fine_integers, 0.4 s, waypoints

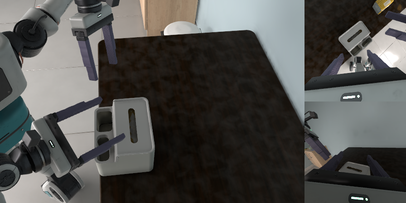R 418 184 285, 20 96 -17, 89 -25 -37, 97. L 273 317 274, 30 -17 -94, 21 -95 24, 95. Camera 781 -114 907, -39 51 -77, 79 62 1
41784,18391,28520,-16396,-8769,-9992,9700,27302,31683,27375,28820,3585,4098,9500

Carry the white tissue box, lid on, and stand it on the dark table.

41781,18391,18992,-16402,-8771,-9988,9700,27328,31662,17866,28814,3580,4091,9500
